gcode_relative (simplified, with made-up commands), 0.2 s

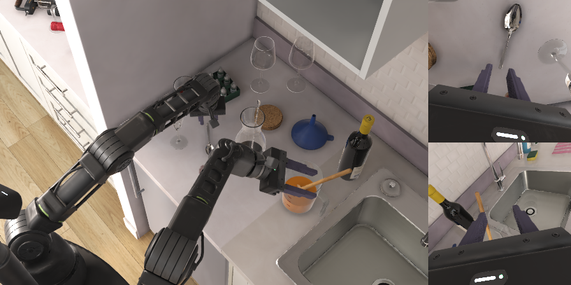R 663 -253 248, 57 -67 -48, -80 -59 -12, 55. L 726 187 55, 20 17 -97, -72 69 -3, 32. Camera -24 -557 1527, 40 38 -84, 69 -73 -1

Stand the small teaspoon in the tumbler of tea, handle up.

T2 G91 G1 X-0.7 Y-0.4 Z-11.1 A0.0 B0.0 C0.0 S23.9
